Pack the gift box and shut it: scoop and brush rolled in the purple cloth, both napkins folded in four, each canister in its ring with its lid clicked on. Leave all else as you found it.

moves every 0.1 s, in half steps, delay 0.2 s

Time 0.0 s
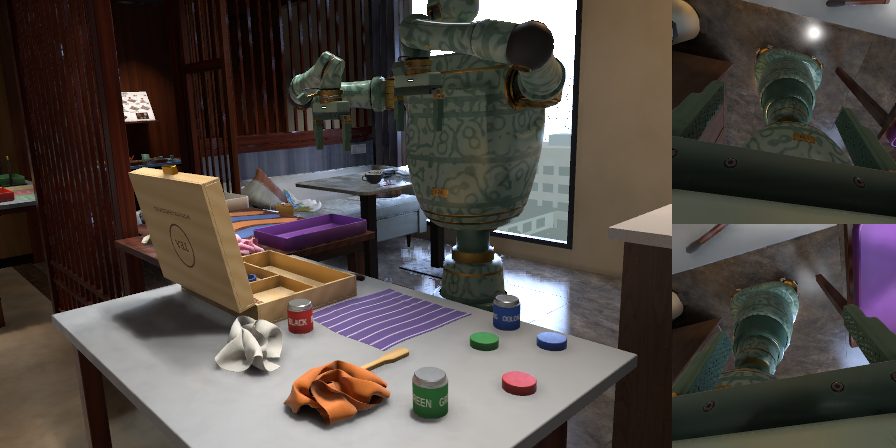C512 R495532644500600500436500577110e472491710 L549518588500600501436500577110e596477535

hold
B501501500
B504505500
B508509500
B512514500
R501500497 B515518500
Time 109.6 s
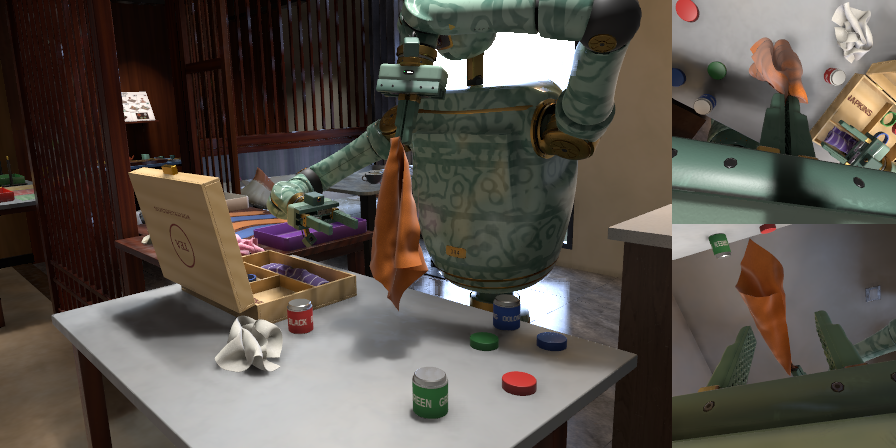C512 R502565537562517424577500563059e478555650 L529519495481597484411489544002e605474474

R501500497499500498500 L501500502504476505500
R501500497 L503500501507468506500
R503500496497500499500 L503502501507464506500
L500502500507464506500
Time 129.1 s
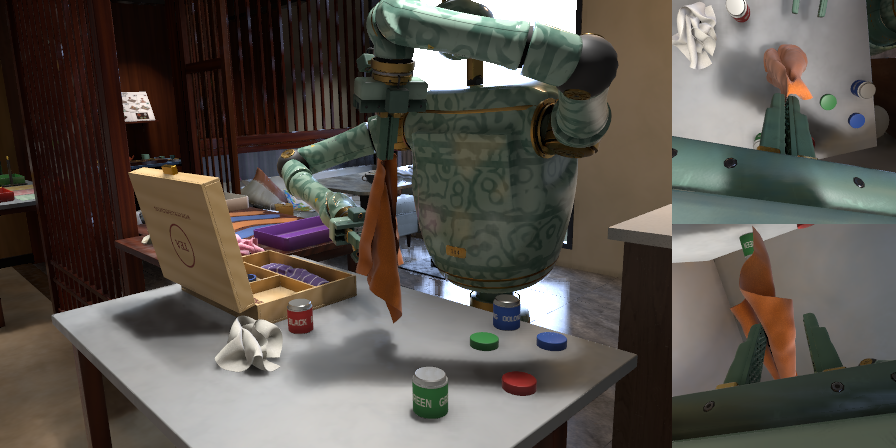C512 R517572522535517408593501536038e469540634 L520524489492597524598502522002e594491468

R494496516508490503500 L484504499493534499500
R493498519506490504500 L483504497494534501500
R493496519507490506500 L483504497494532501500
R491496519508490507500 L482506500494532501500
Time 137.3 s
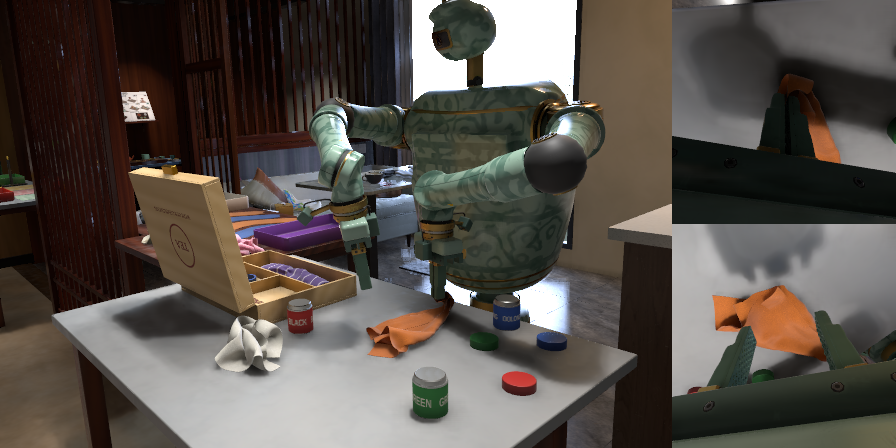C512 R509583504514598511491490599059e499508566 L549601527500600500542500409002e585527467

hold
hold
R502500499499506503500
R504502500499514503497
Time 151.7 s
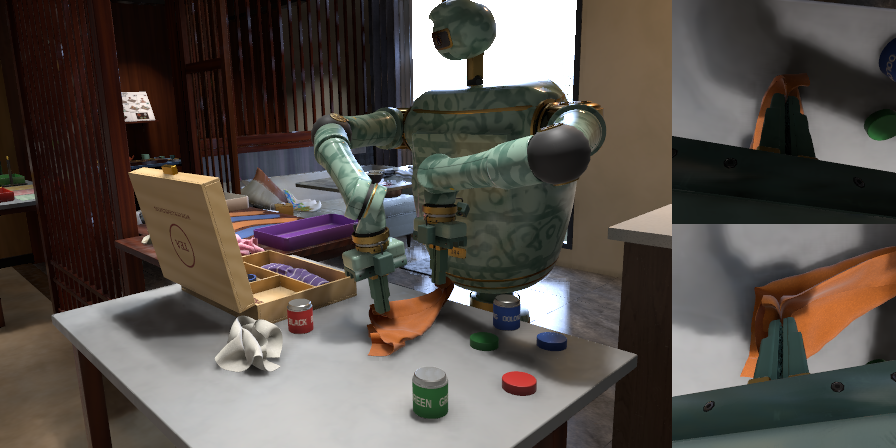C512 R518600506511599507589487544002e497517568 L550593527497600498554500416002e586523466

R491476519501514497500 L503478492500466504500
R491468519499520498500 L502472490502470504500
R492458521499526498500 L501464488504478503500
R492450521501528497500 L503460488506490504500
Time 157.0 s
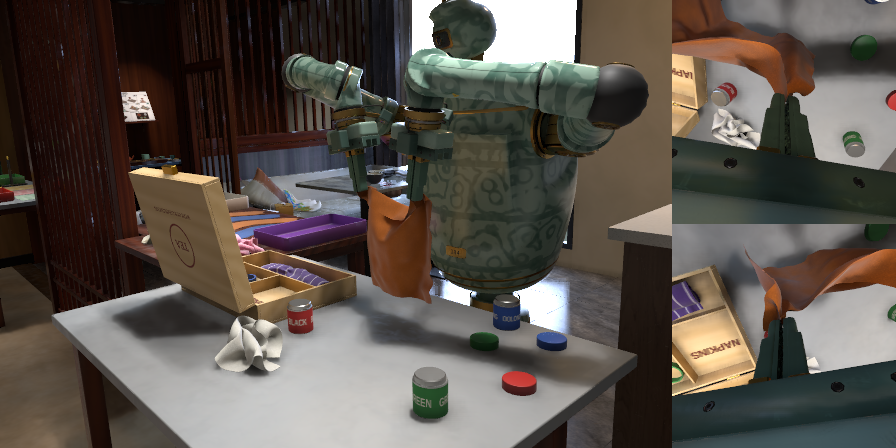C512 R510545533511598486563482424002e479480608 L535545503489599513562517424002e603502462

R499500498497502504500 L498500496497500504500
R493500494493502508500 L493500494493498508500
R489500490489504514500 L489500492489498514500
R486500489487504519500 L487500491484498518500
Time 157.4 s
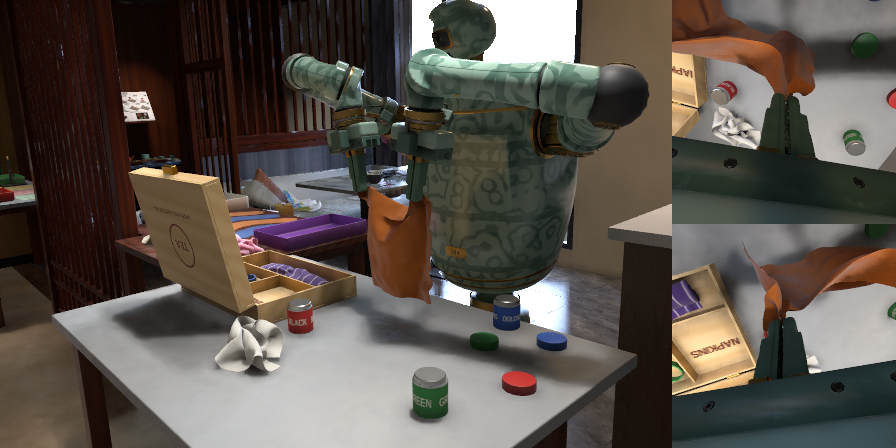C512 R510545533510598485563482424002e479480608 L535545503488599512562517424002e603502462

R486502489485504520500e511478506 L485502487483496519500
R485500487483504521500e512480503 L483502488483496519500
R483500488483506521500 L483500488485496520500
R483500488485506520500 L485500487485496520500
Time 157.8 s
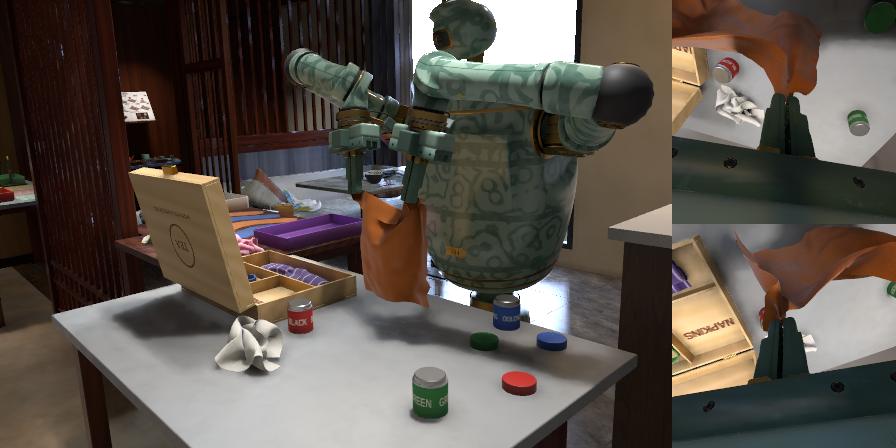C512 R507545531498597476563483424002e480477609 L532545500477597502562516423002e605502462

R483500488485504520500 L485500487483496519500
R485500487485504520500 L485500487483496519500e505490502
R486500489485504520500 L484498490483496519500e503494501
R486498489483504521500 L486498489483496519500e504500498
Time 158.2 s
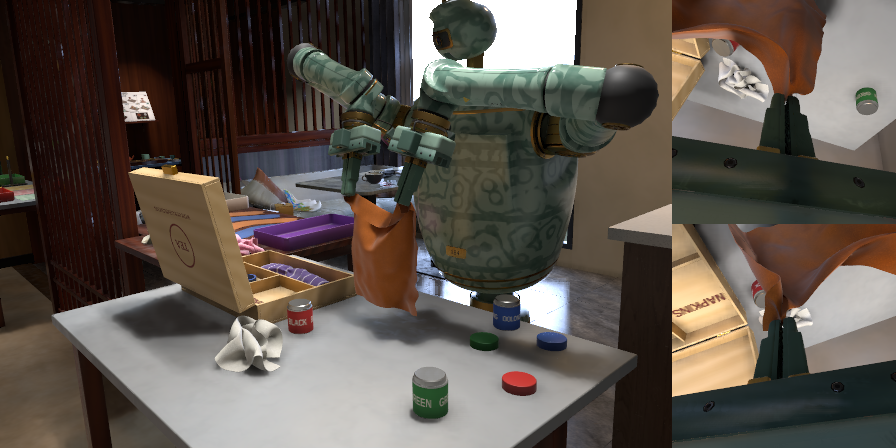C512 R503545527481591464563484424002e482474609 L528545497462592488562516423002e606502461

R483500488483506521500 L485498487483496519500
R483498488485506520500 L485496487483496521500
R484498490485504520500 L486498489485498520500
R484498490485504520500 L486498489484498518500
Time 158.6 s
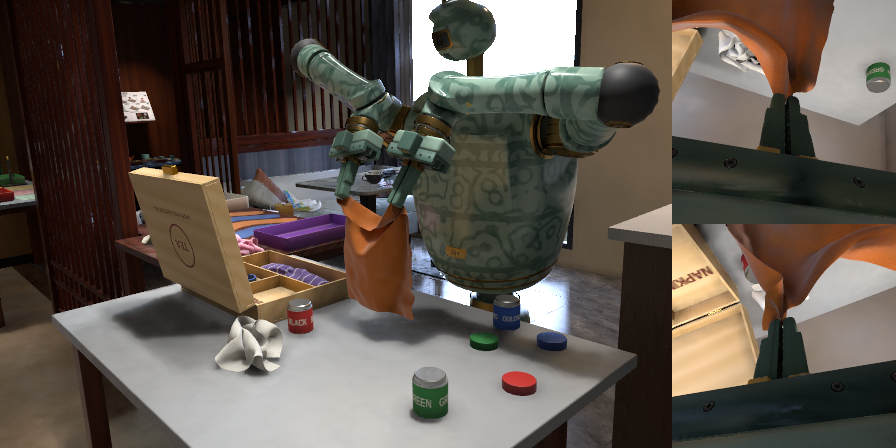C512 R500546525466583455563484424002e485472607 L524545494450583475563515423002e607502461

R486498489485504520500 L485498487483496519500
R486498489483504521500 L485498487483496519500
R486498489484506523500 L486498489483496519500
R484498490485506520500 L487496491483496519500e492472506
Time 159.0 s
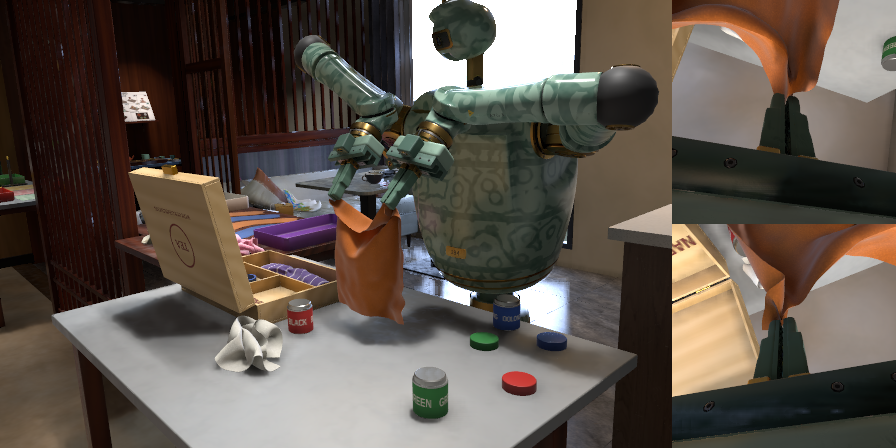C512 R496545522453571447563485424002e487470604 L521545491439571464562515423002e606503461

R488496493488504517500 L489496492485498516500e490434520
R493496494493502512500 L494496492490498511500e493416528
R497498499 Le498446519
R500500500498500501500
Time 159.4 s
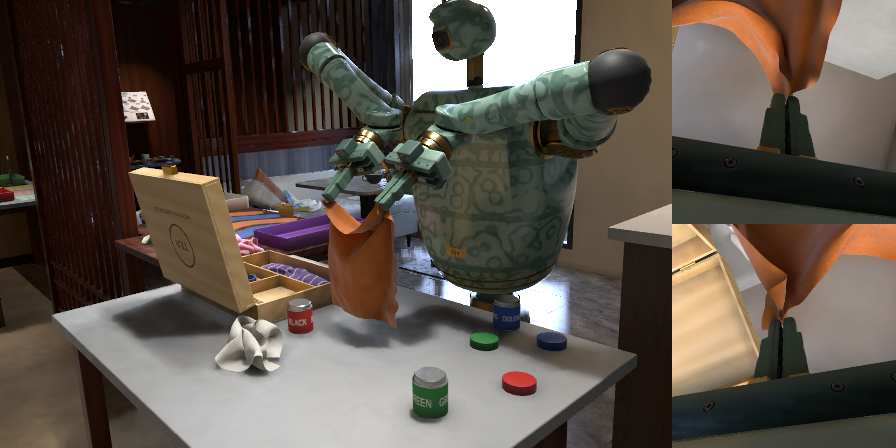C512 R493545520443559443562486423002e491469599 L518544489432558455562514423002e604497463

R500500500498500501500
hold
L500498500
hold
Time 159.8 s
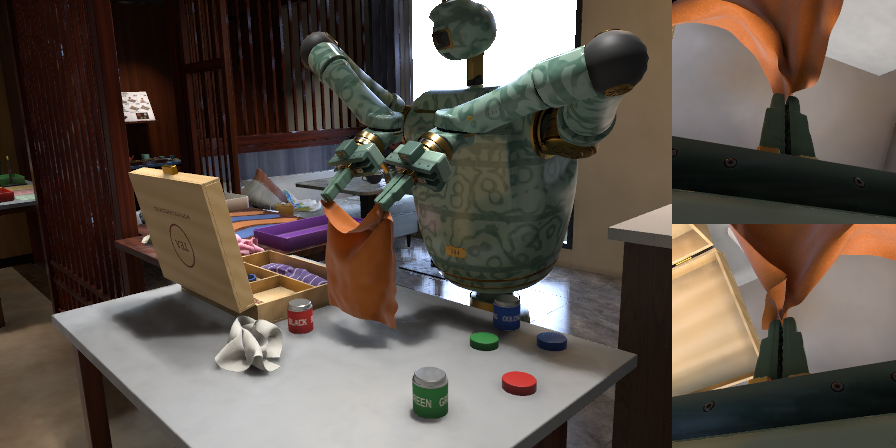C512 R493545520442557442563486423002e491469598 L518544489431557455562514423002e604490465

hold
hold
hold
hold
hold
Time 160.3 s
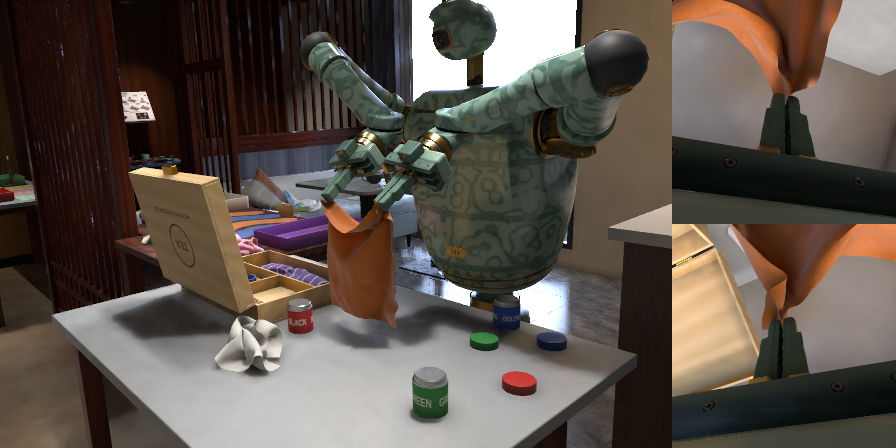C512 R493545520442557442563486423002e491469598 L518544489431557455562514423002e604490465

hold
hold
hold
R499506498502500499500 L502506499502500499500
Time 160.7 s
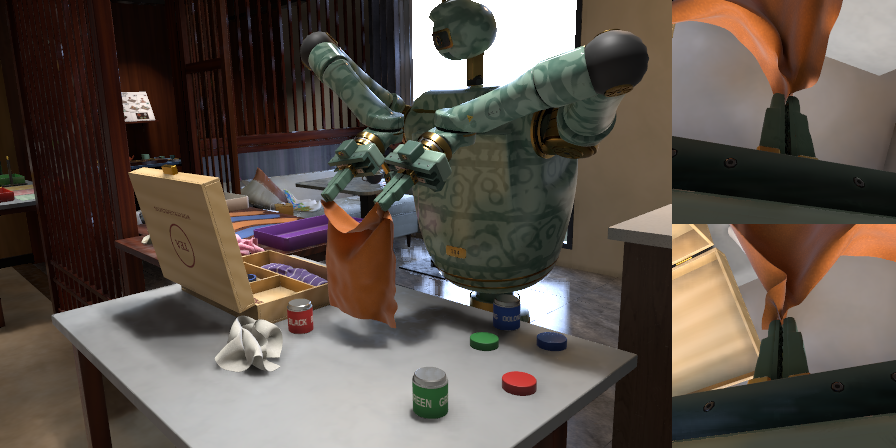C512 R493545520442557442563486423002e492469598 L518544489431557455562514423002e604490465

R496514497503500496500 L500514496503500496500
R494524496505500496500 L498524490505500496500
R493528494506500493500e492514493 L496530491505500496500
R495532494506498493500 L498534492506500493500
R498532496506498493500 L501532493506500493500
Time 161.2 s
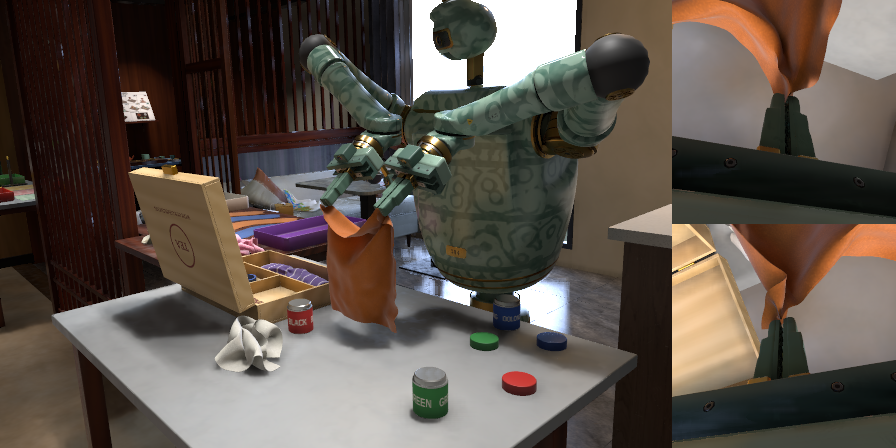C512 R493547519443559443562486423002e490471597 L518546488432559456562514423002e604492465

R504532503506498493500 L506532499506502493500e499510498
R511532508504500494500 L512532507504502494500
R515530513504500494500 L517530512504502494500
R518528514506498493500 L518528514506500495500
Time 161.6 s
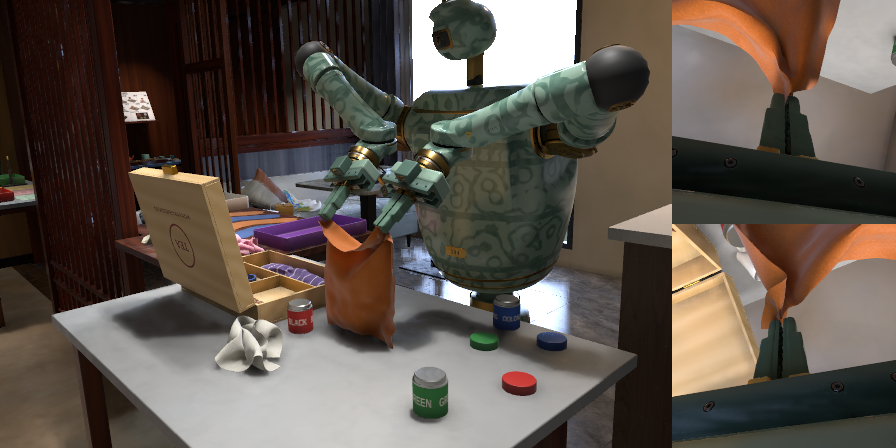C512 R492555518447565445563486423002e488475595 L518555486436564459563514424002e604495463

R518526516506498495500 L518526516506500495500
R519526517506498495500 L519526517506502493500
R521524517506498493500 L521526517506502493500
R521524517506500493500e499506494 L521524517506502493500
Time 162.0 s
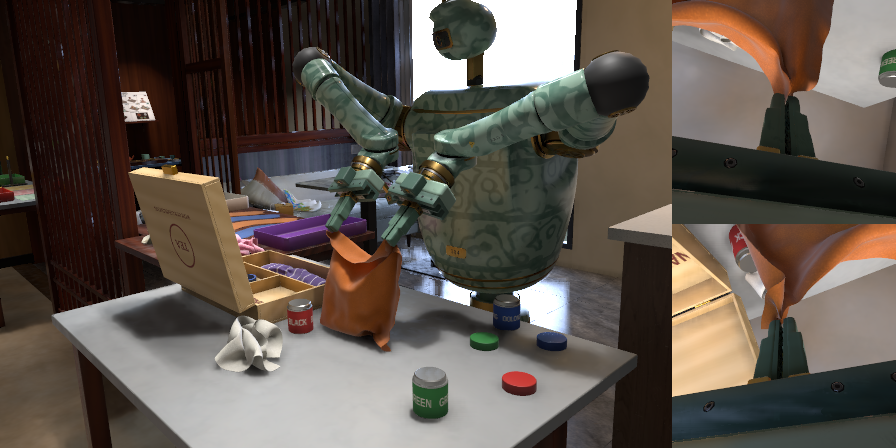C512 R495561521450568447562486423002e487478594 L521560489438568461563514424002e604498463

R522524518506500493500e501506493 L522524518506502493500
R522524518506498493500e497510495 L522526518506502493500
R522524518507498492500e496512495 L522526518507500492500
R522524518507500492500e494510496 L522524518507500490500
